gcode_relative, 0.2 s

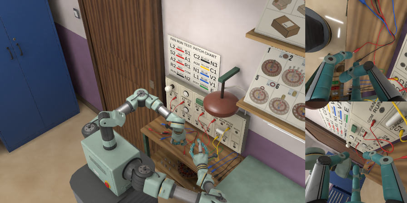R 502 -174 220, 66 74 14, 9 11 -99, 39, tips 0 -28 147, 24 14 147, -24 13 147. L 497 -24 126, 21 17 -96, 76 59 26, 29, tips 0 -28 102, 17 -9 146, -17 -10 146. Base. Camera -456 -954 1551, 49 60 -63, 73 -68 -7

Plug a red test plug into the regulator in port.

T1 G91 G1 X-6.5 Y-20.3 Z-1.4 A-0.2 B0.0 C1.1 S39.8
T2 G91 G1 X6.6 Y-10.0 Z-32.6 A0.0 B0.0 C0.0 S29.0
